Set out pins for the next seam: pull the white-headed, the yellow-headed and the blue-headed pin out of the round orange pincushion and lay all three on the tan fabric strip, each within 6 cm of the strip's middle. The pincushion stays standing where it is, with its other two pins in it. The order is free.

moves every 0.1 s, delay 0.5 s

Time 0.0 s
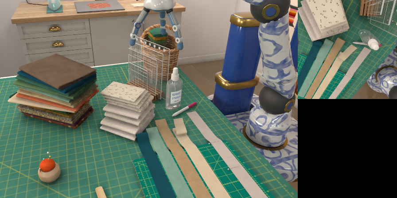C532 R508564441499600501595501530142t500418647i571541647m429541647e581536427

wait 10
R498501497500499501500t500506500i495497500m505497500
R495503494499497502500t500512500i490494500m510494500
R491505490498495503500t500511500i490494500m510494500
R487507486498493504500t500509499i491495499m509495499
R485508484498492505500t500506500i491495500m509495500
R485508483498491505500t500505500i490495500m510495500
R485508483498491505500t500506500i490494500m510494500
R484509483498492506500t500507500i490494500m510494500
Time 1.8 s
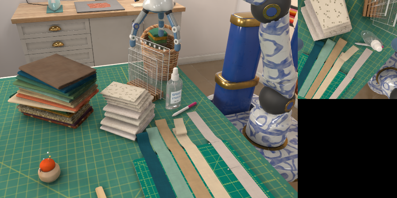C532 R506565439497600500594503533131t500427647i563537647m437537647e581536427

R484509483498492506500t500508500i490494500m510494500
R485508483499491506500t500508500i490494500m510494500
R484509483499491506500t500508500i490494496m510494496
R484509483499492506500t500508500i490494492m510494492
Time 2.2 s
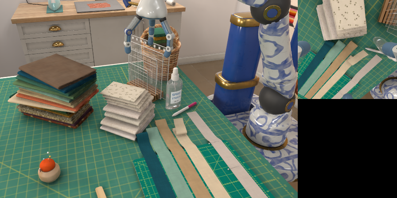C532 R500568432491600496589510544108t500435647i552531647m448530647e580536425

R485509483499492506500t500509500i490494488m510494488
R485508482499491506500t500510498i490494489m510494489
R485508482499491507500t500512492i490495493m510495493
R484509483499492507500t500512489i491495497m509495497
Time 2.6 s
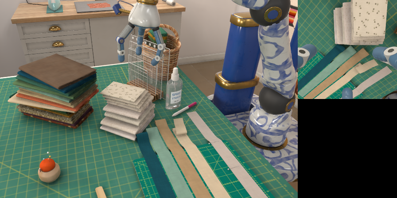C532 R493572424484598493581517555084t500444647i541523647m459524647e579537424

R485509484499492506500t500512488i491495499m509495499
R484508483499492506500t500510493i489494500m511494500
R484508483500492507500t500508496i490494500m510494500
R484509483500492507500t500506499i496497500m504497500
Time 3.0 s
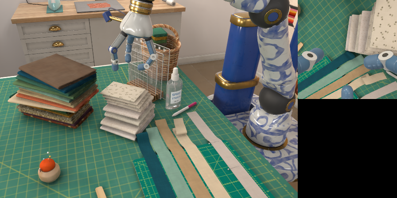C532 R486576417477597489572524565056t500456646i528516634m472516634e578538422

R484509483500492507500t500505500i496498500m504498500
R484509483500492507500t500505500
R485509483500492507500t500507500i498499500m502499500
R485509483500492507500t500506500
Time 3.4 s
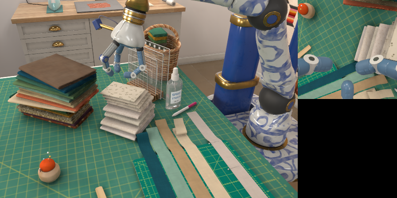C532 R479580409470594485561531573029t500471633i517510633m483510633e577539420

R484508483501492507500t500506500
R484509483501493508500t500505500
R484509483501493508500t500501499i499499499m501499499
R485508483501492507500t500502498i496498497m504498497
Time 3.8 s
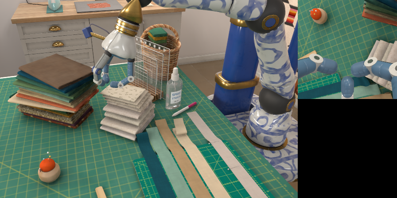C532 R471584402463591482548536580018t500477633i512507633m488507633e575540418

R484509483501492507500t500502500i500500499m500500499
R484509483501493508500i501501501m499501501
R485508483501493508500
R485509482502493508500
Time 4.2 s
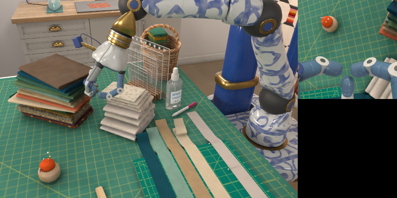C532 R464588394456587478535539585012t500485633i511507633m489507633e572542416

R484509483502493508500
R484509483502493508500
R484509484502493507500
R485510484502494507500
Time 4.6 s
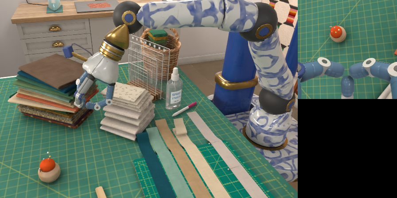C532 R457591387450583475521540589010t500486632i511506632m490506632e569544414

R487510487501495506500
R489511491500497504500
R491512494500499502500
R493513495
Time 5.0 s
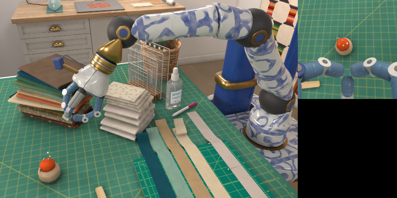C532 R449595378444578472506538592010t500487632i511507633m489507633e564548411

R494513496
R494512497
R495509498
R497505498
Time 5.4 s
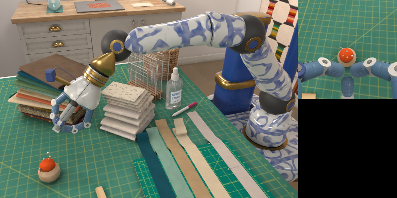C532 R444599374441575470499537593010t500487632i511507633m489507633e562551409

R499503499
hold
hold
R500499500
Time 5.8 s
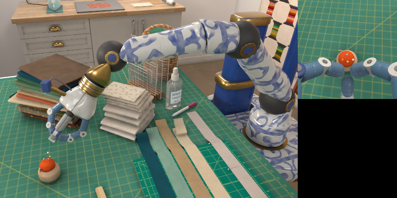C532 R442605372440575470499536593010t500487632i511507633m489507633e559554408

R500500500
R498503501
R496507501
R493512501
R492516502
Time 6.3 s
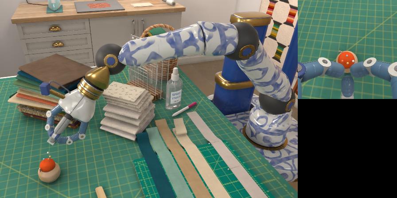C532 R441606372440574470499537593010t500487632i511507633m489507633e558555408

R491516502
R492513501
R493510499
R495507498
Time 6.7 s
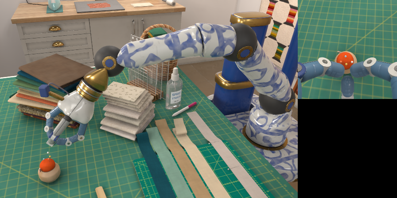C532 R440608372440574470499536593010t500487632i511507633m489507633e557555407

R496505498
R497503499
hold
hold
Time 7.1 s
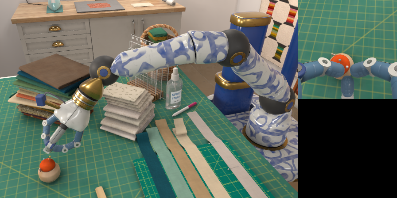C532 R436615373441575470499536593010t500487632i511507633m489507633e553559407

hold
R501500499
R501500498
hold
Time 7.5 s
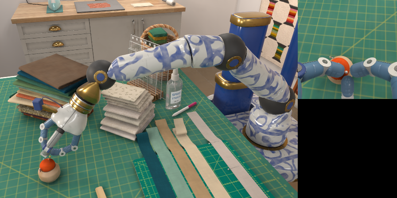C532 R435616372440575470499536593010t500487632i511507633m489507633e551562407

hold
hold
Rt500505500i495497500m505497500
R500500500
Rt500505500
